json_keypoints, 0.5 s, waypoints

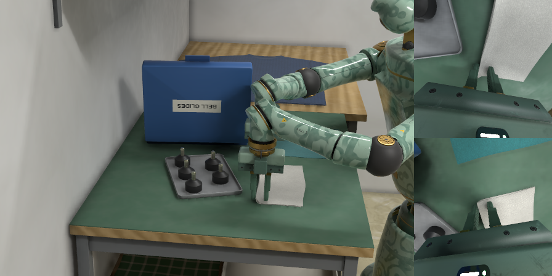R 585 109 17, -1 0 -100, -98 19 1, 20. L 622 320 17, -1 0 -100, -98 19 1, 20. Base. Camera 830 1767 747, -5 -93 -37, -100 4 2
{"right": {"points": [586.6, 109.2, 137.1, 604.9, 105.1, 16.8, 565.3, 112.8, 17.3]}, "left": {"points": [623.0, 320.7, 137.4, 602.5, 324.0, 17.5, 642.1, 316.4, 17.3]}, "base": [0.0, 0.0, 0.000]}

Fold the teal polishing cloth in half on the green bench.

{"right": {"points": [561.3, 73.6, 184.7, 586.1, 68.8, 64.5, 534.8, 78.8, 64.9]}, "left": {"points": [597.7, 289.3, 183.9, 572.1, 293.8, 63.9, 623.4, 284.0, 63.9]}, "base": [0.1, 0.0, 0.000]}
